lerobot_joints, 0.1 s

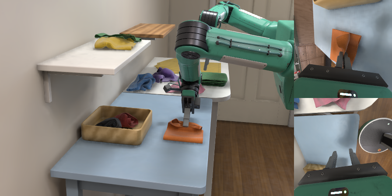R joints 110 43 -95 127 -81 85 -17, 458 -136 985, 14 4 -99, -98 -17 -15, 40. L joints 103 15 -124 109 92 -103 90, 480 174 829, 0 72 -70, 0 -70 -72, 3. Torso joints 536. Base. Camera 376 1408 1328, 19 -93 -31, -98 -21 1
{"right_j1.pos": 109.6, "right_j2.pos": 43.2, "right_j3.pos": -94.9, "right_j4.pos": 126.8, "right_j5.pos": -81.4, "right_j6.pos": 84.9, "right_j7.pos": -16.6, "right_grip.pos": 37, "left_j1.pos": 103.0, "left_j2.pos": 15.1, "left_j3.pos": -123.7, "left_j4.pos": 109.2, "left_j5.pos": 92.4, "left_j6.pos": -103.4, "left_j7.pos": 89.9, "left_grip.pos": 3, "t1.pos": 536.1, "forward.pos": 0.0, "left.pos": 0.0, "turn_left.pos": 0.0}

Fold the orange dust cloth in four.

{"right_j1.pos": 109.6, "right_j2.pos": 43.2, "right_j3.pos": -94.9, "right_j4.pos": 126.8, "right_j5.pos": -81.4, "right_j6.pos": 84.9, "right_j7.pos": -16.6, "right_grip.pos": 37, "left_j1.pos": 102.9, "left_j2.pos": 15.1, "left_j3.pos": -123.7, "left_j4.pos": 109.1, "left_j5.pos": 92.3, "left_j6.pos": -103.5, "left_j7.pos": 89.8, "left_grip.pos": 3, "t1.pos": 536.1, "forward.pos": 0.0, "left.pos": 0.0, "turn_left.pos": 0.0}
